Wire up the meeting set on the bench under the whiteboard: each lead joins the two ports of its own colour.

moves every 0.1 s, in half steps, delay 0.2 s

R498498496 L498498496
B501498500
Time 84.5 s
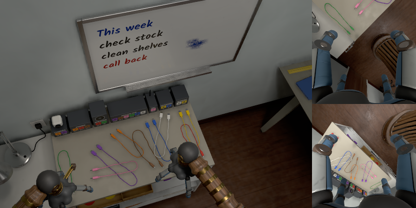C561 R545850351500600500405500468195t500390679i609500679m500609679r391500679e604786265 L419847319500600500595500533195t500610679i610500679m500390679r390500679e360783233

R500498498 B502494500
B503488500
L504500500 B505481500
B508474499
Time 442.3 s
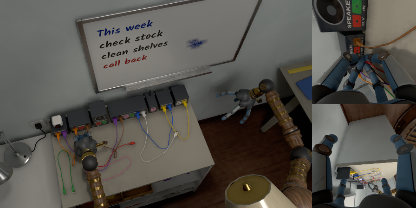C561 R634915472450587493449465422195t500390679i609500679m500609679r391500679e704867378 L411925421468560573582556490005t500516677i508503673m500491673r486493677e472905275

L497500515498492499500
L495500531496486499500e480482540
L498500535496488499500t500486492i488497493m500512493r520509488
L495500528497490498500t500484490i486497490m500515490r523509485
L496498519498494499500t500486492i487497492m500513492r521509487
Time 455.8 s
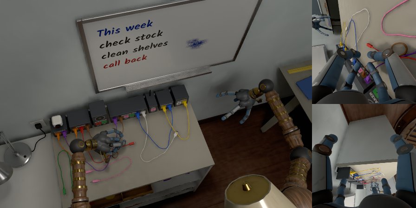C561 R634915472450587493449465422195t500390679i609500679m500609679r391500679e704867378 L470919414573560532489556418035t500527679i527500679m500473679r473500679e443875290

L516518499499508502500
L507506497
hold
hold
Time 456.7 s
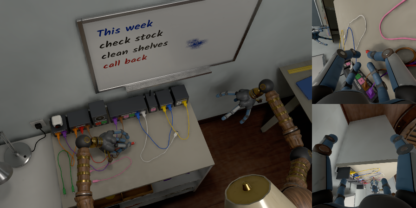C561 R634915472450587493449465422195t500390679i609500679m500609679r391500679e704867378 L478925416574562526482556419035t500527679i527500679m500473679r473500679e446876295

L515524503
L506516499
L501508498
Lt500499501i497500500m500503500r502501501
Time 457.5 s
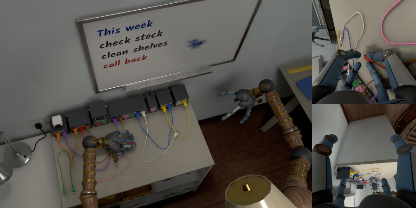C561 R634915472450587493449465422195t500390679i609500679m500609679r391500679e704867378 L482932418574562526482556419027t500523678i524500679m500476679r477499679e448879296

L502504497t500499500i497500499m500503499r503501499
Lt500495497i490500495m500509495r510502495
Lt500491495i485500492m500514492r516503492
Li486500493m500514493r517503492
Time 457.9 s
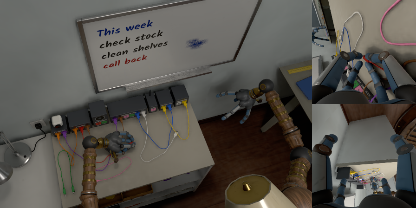C561 R634915472450587493449465422195t500390679i609500679m500609679r391500679e704867378 L482932417574562526482556419016t500518678i518500678m500483678r481497679e448879296

L501494498t500493497i493500497m500507497r513504494
L501486498t500497499i501499501m501500501r507505497
L500478497t500498499i502498501m501498501r506505497
L500472497t500497499
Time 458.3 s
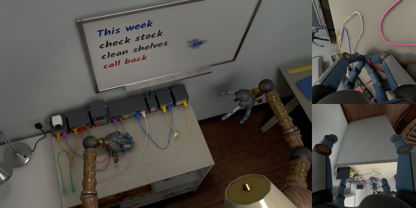C561 R634915472450587493449465422195t500390679i609500679m500609679r391500679e704867378 L482932418574562526482556419007t500517678i510502674m499490674r483495678e448879296

L500472497r506505497
L500474497i500499500
L501482498
L500492500i500500501m500500501r505505498
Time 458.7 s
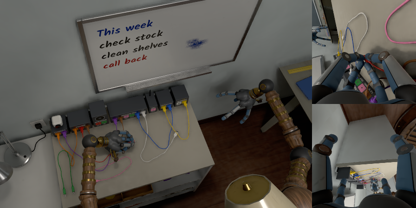C561 R634915472450587493449465422195t500390679i609500679m500609679r391500679e704867378 L482926417574562526482556419010t500518679i512500675m500488676r483495678e447877296

Lt500497499i501500501m500499501
L500498497
hold
Lt500497498r505504498
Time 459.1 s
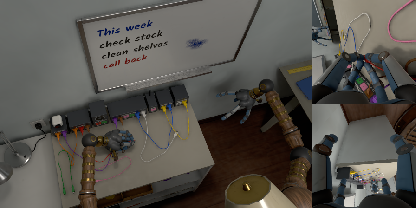C561 R634915472450587493449465422195t500390679i609500679m500609679r391500679e704867378 L482925418574562526482556419012t500518679i513500676m500487676r483496679e446877296

L498496499t500496497i499500499m500501499r506504497
L488486499501488498500t500493496i494500497m500506497r511504494e494500484
L477476498501474498500t500490495i491500495m500509495r515504492e491506460
L471476497501466498500t500489494i490499494m500510494r516504491
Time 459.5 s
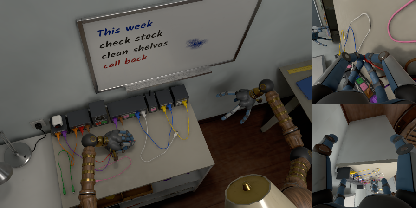C561 R634915472450587493449465422195t500390679i609500679m500609679r391500679e704867378 L481924418573561529486556418011t500518678i512501676m500488676r483496679e446877294

L470484498501464498500t500491495i493499496m501507496r514505492
L468490500501464498500
L468494500501464498500
L468494500501464498500
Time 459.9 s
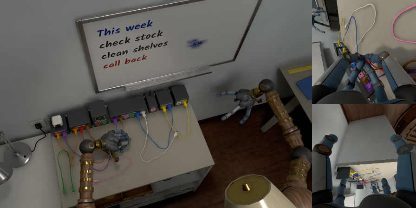C561 R634915472450587493449465422195t500390679i609500679m500609679r391500679e704867378 L475920418565561546506556417006t500516678i509502674m499491674r484494678e446882282

L470494501503464500500e512518462
L470496501503464500500t500493496
L470498501501464498500t500492495i493498495m501507495r515506491
L472498502501464498500t500493496i494498496m501506496r514506492
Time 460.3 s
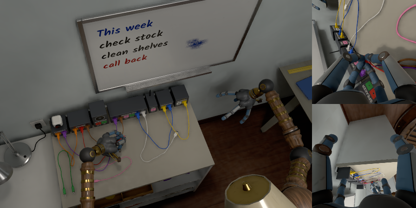C561 R634915472450587493449465422195t500390679i609500679m500609679r391500679e704867378 L467919420550560563529557423006t500516678i509502674m499491675r484494678e449887272

L472498502502464501500i495498497
L469498503502464501500
L471500504503464500500t500491495i493498496m501507496r515507491e525524488
L471502504501464498500t500489494i490498494m501510494r518507489
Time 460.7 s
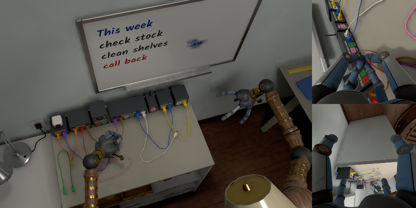C561 R634915472450587493449465422195t500390679i609500679m500609679r391500679e704867378 L460919421531559575549557434006t500516678i509502674m499491674r484494678e455893266

L471502504500464500500t500487493i487498492m501513492r521507487
L468502504502464501500t500489494i490498494m501510494r518507489
L469502505502464501500t500488493i488497492m501512492r521507487
L471504507502464501500t500485491i485497490m501515490r524507485
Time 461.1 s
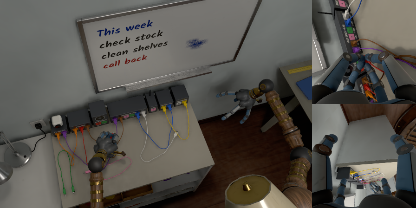C561 R634915472450587493449465422195t500390679i609500679m500609679r391500679e704867378 L452920423510558581566557451005t500516678i509503674m499492674r484494678e463899264

L470506508502462501500t500483490i483497488m501518488r527507482
L469508510502462501500t500482489i480497486m501520486r529507480
L470510511502464501500
L474514513502470501500e529514532
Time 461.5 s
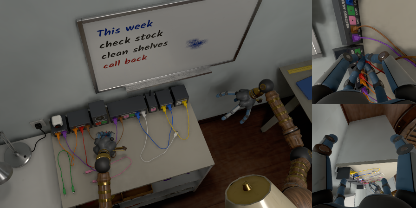C561 R634915472450587493449465422195t500390679i609500679m500609679r391500679e704867378 L443921425485557581578558474004t500516677i508503673m499492673r485494677e474907269

L481516513500478500500
L486512510500486500500
L492506504500492503500
L496502502500496503500t500484490i484497489m501517488r526508483
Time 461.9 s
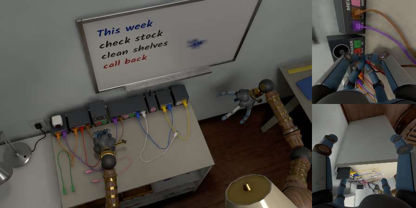C561 R634915472450587493449465422195t500390679i609500679m500609679r391500679e704867378 L438924428471557577581557488004t500516678i507503673m499492673r485494677e479909274

L498500499500498500500t500488493i489497493m501511493r521508487
hold
Li489497493
hold
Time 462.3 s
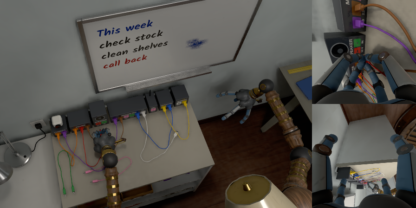C561 R634915472450587493449465422195t500390679i609500679m500609679r391500679e704867378 L437925428469557576581558490004t500516678i508503673m499492673r485494678e480909275

hold
L497500515502496501500
L492500529502490501500
L493502531502490501500t500487492i487497491m501513491r523508485
L493500527503492500500t500484490i485497489m501516489r525508483
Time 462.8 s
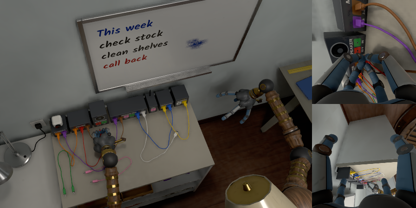C561 R634915472450587493449465422195t500390679i609500679m500609679r391500679e704867378 L436925431467556576581558492004t500516678i508503674m499492673r485494678e479909279

L495498518t500482489i482497487m501518487r528508481
L496498512502498501500t500484490i484497488m501517488r526508482
L495498507t500488493i489497493m501511493r521509487
L497498505
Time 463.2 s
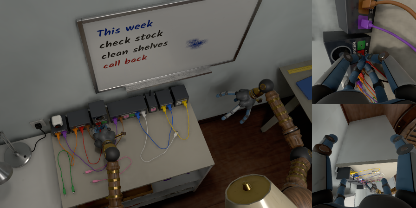C561 R634915472450587493449465422195t500390679i609500679m500609679r391500679e704867378 L435925437463555575581558497004t500516677i507503673m499492673r485494677e478907283

L498498503
L499500502
L499500502
L498498503t500487493i488497492m501513492r523509486
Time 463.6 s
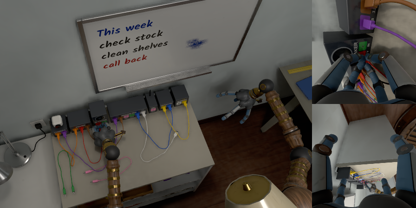C561 R634915472450587493449465422195t500390679i609500679m500609679r391500679e704867378 L434925438463555575581558497004t500516678i508503673m499492673r485494678e478907284

Lt500484490i485497489m501516489r526509483
Lt500482489i482497487m501518487r528509481
Li481497486m501519486r530509479
hold
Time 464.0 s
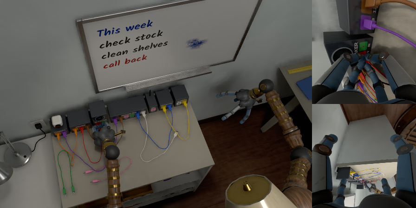C561 R634915472450587493449465422195t500390679i609500679m500609679r391500679e704867378 L434925438463555575581558497004t500516678i507503673m499492673r485494677e477906285

hold
L498502503t500480488i480497485m501521485r531509478
L497502505t500480487i479496484m501521484r531509477
L498502506e487490508
L497504508
hold
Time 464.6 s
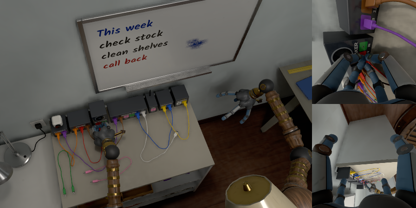C561 R634915472450587493449465422195t500390679i609500679m500609679r391500679e704867378 L434925439463555575581558497004t500516677i507503673m499493673r485494677e476906285

L497502508
L496504509
L496504509
L496504509
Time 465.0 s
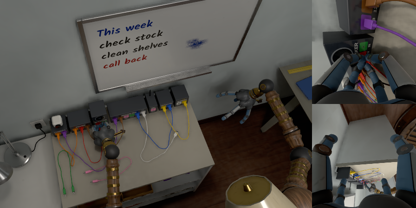C561 R634915472450587493449465422195t500390679i609500679m500609679r391500679e704867379 L434925439463555574581558497004t500516677i507503673m499493673r485494677e476905285

hold
hold
L499502504
hold
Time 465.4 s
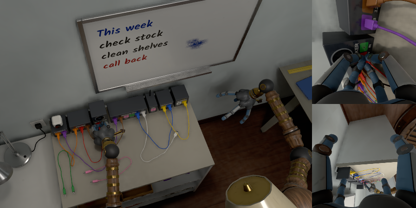C561 R634915472450587493449465422195t500390679i609500679m500609679r391500679e704867379 L433925440463555575581559497004t500516677i507503673m499492673r485494677e475905286

hold
L499502502t500484490i484497489m501517488r527510482
L500500500t500489494i489497493m501512493r519507488
L501500498t500496498i496499498m500504498r507503497
L501498498t500501500i500500499m500499500r499500500
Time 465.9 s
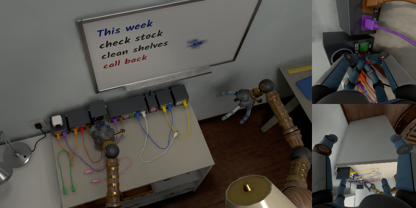C561 R634915472450587493449465422195t500390679i609500679m500609679r391500679e704867379 L433925440463555575581559497004t500516677i507503673m499492673r485494677e475905286

L501496498i501500500
L500494497t500502499i501500499m500498499r499501499
L502490494t500502499i502500499m500498499r499501499
L502482490t500505500i507499501m500493501r495502499
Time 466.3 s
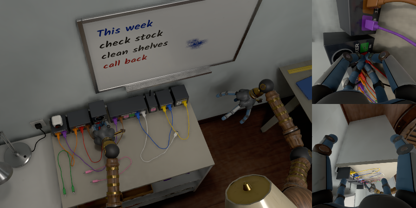C561 R634915472450587493449465422195t500390679i609500679m500609679r391500679e704867378 L434925440463555575581559497008t500518678i509504674m499490674r482493678e475905286

L503474485t500506501i512498504m501488504r492504501
L504468481t500504501i511497504r494505501
L509468470498494499500t500504501i511498504m501490504r495504501
L510470458498486499500i507498503m501493503e520514492
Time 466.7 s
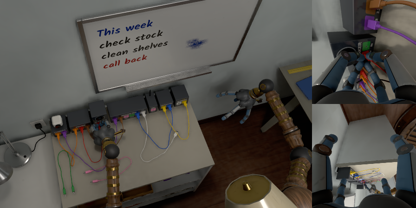C561 R634915472450587493449465422195t500390679i609500679m500609679r391500679e704867378 L434919437463555575581559497025t500524678i519502676m499480676r475497678e476906284

L512474445500476500500i505499502e536522491
L514480434498468499500t500501500i503499501m500497501e552526492
L516486431498464499500r499501500e556526497
L514490431498462499500
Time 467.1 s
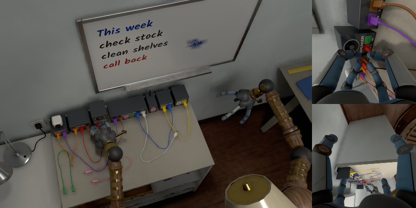C561 R634915472450587493449465422195t500390679i609500679m500609679r391500679e704867378 L437914425452556567581558510033t500527679i526500679m500474679r473499678e485911281

L512492430497462500500
L513494433497464500500
L513498433498462499500e535510502
L511500432498462499500e527506504
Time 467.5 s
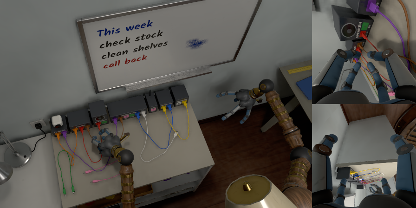C561 R634915472450586493449465422195t500390679i609500679m500609679r391500679e704867378 L439912412438557553577557528035t500527679i527500679m500473679r473500678e497916280

L510500434498462499500e523506506
L511502435498462499500e516504509
L510504434498462499500
L508506432497462498500
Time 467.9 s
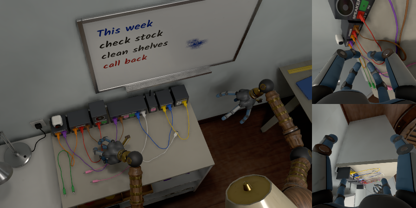C561 R634915472450587493449465422195t500390679i609500679m500609679r391500679e704867378 L442912397426558534567557548035t500527679i527500679m500473679r472500678e504918280

L509508435497462498500
L506510436498462499500
L506514436500462497500
L504516435500464497500e499498502
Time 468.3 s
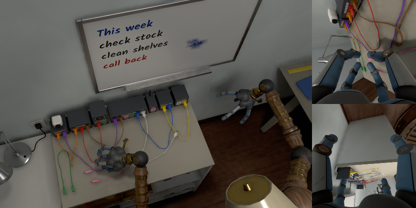C561 R634915472450587493449465422195t500390679i609500679m500609679r391500679e704867378 L444913382421560512552556564035t500527679i527500679m500473679r472500678e509919281

L503522436498466499500
L498528440498468499500
L494530457500476497500
L492530473500484497500
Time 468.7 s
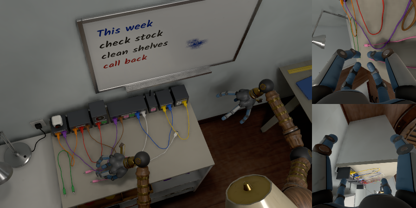C561 R634915472450587493449465422195t500390679i609500679m500609679r391500679e704867378 L445918367421561492535556575035t500527679i527500679m500473679r472500678e512919279

L494520484
L496508492500496500500
L498502496
hold
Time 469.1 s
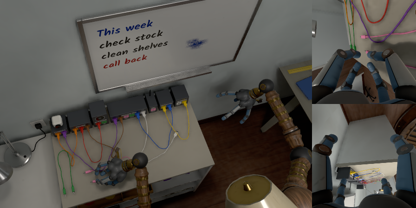C561 R634915472450587493449465422195t500390679i609500679m500609679r391500679e704867378 L444923362423562484528555579035t500527679i527500679m500473679r472500678e514920279

L500500497
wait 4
L498500496
hold
hold
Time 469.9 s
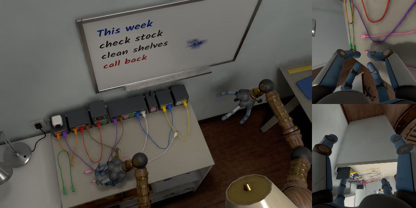C561 R634915472450587493449465422195t500390679i609500679m500609679r391500679e704867378 L443923362423562483527555579035t500527679i527500679m500473679r472500678e514920279

hold
L480514493
L464526489499502502500
L464530489
L474528492
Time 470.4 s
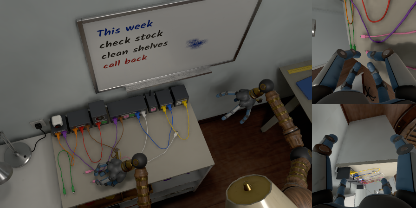C561 R634915472450587493449465422195t500390679i609500679m500609679r391500679e704867378 L439926361423561483527556578035t500527679i527500679m500473679r472500678e516920278

L485524494
L495518497
L497508498
L497506498t500498501i497500500m500503500r501501501
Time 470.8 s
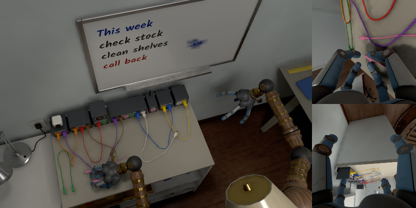C561 R634915472450587493449465422195t500390679i609500679m500609679r391500679e704867378 L436931360423561483527556578035t500527679i527500679m500473679r473499678e518921276

Lt500496501i495500500m500505500r506501501
Li495500500m500505500r505502501
L498506499500500500500t500496501i495500500m500506500
Lt500496500i495500500m500506500r504501500
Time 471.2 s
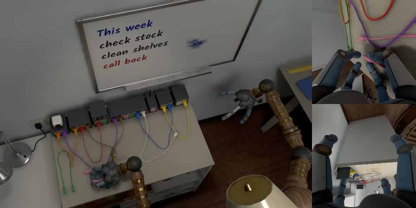C561 R634915472450586493449465422195t500390679i609500679m500609679r391500679e704867378 L436932360423561483528556578027t500522679i524500679m500476679r477498679e519921276

L500504497t500499499i496500498m500504498r504502498
Lt500497497i492500495m500508495r509502495
Lt500494495i488500492m500511492r514503492
Lt500493496m500510494
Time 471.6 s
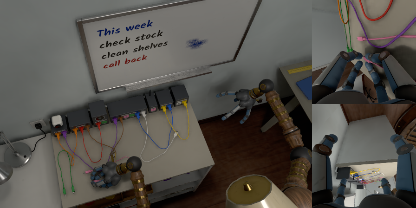C561 R634915472450587493449465422195t500390679i609500679m500609679r391500679e704867379 L436932360423561483528556578017t500519678i519500678m500482678r481498679e519921276

L500494497t500494498i496500498m500504498r509505496
L500486497t500498500i503499502m501498502r503506499
L498480499i504499503m501496502r502507499
L498476499
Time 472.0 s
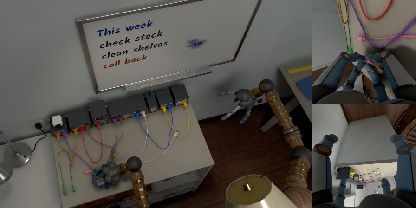C561 R634915472450587493449465422195t500390679i609500679m500609679r391500679e704867378 L436932360423561483528556578009t500518677i511501673m499489674r483496677e519921276

L500474497m500498501
L500476497t500497498
L500484497
L498492499
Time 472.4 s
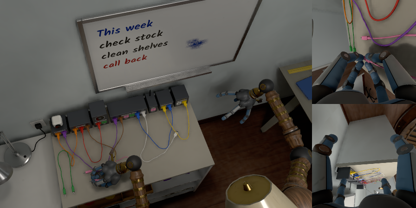C561 R634915472450587493449465422195t500390679i609500679m500609679r391500679e704867378 L436927360423561483528556578014t500519678i514500676m500486675r481498678e516920277

hold
hold
hold
L506476499t500496498i499500499m500502499r506504497e475496504
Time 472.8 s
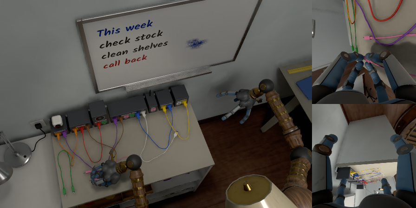C561 R634915472450587493449465422195t500390679i609500679m500609679r391500679e704867378 L436925360423561483528556578015t500520678i515500676m500485676r481498678e515920278

L515450503500502500500t500492496i494500497m500506497r511504495e462494510
L520438507500504500500t500489494i490500494m500510494r515504492e456490518
L525434510500506500500t500487493i488500493m500512493r518505490e463488525
L521446508t500486492i488499492m501512492r519507488e476490524
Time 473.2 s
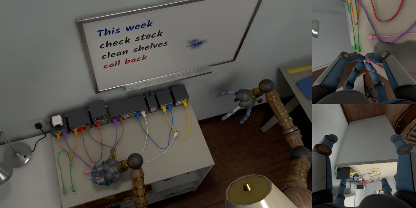C561 R634915472450587493449465422195t500390679i609500679m500609679r391500679e704867378 L439914362422561485529556577008t500517677i510501673m499490673r483496677e509919280

L517464507500502500500t500486491i487498491m501513491r522508486e491494523
L513472506500502500500t500484490i485498489m502515489r525509483e506498523
L514474505t500489494i492497495m502508495r517510490e516500526
L514472505500502500500t500490494e521500527
